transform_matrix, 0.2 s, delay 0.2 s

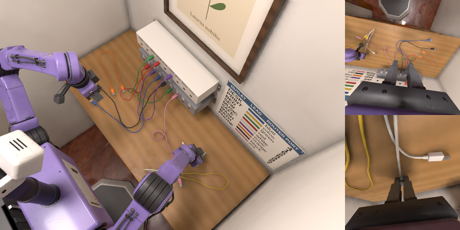R 599 -153 36, 49 -9 -87, 19 98 1, 12. L 353 200 423, 17 0 -99, 0 100 0, 27. Base. Camera 290 -302 1220, 26 31 -91, 78 -63 1
right matrix: -0.852 0.193 0.486 0.599 0.171 0.981 -0.090 -0.153 -0.494 0.006 -0.869 0.036; gripper: 0.012
left matrix: -0.986 0.001 0.167 0.353 0.001 1.000 0.001 0.200 -0.167 0.001 -0.986 0.423; gripper: 0.027
base: 0.000 0.000 0.000

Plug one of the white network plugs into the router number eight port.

right matrix: -0.865 0.190 0.465 0.568 0.271 0.956 0.112 -0.118 -0.423 0.223 -0.878 0.069; gripper: 0.000
left matrix: -0.986 0.001 0.167 0.352 0.001 1.000 0.001 0.200 -0.167 0.002 -0.986 0.423
